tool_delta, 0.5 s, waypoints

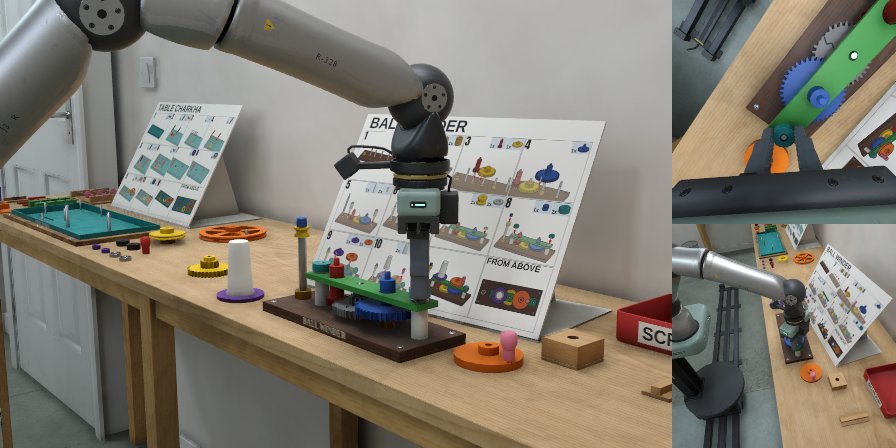R 97 249 978, 0 100 0, 13 0 99, 24. Base. Camera 328, 0 17 98, 100 1 0

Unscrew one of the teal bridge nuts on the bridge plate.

R500500502500501532515
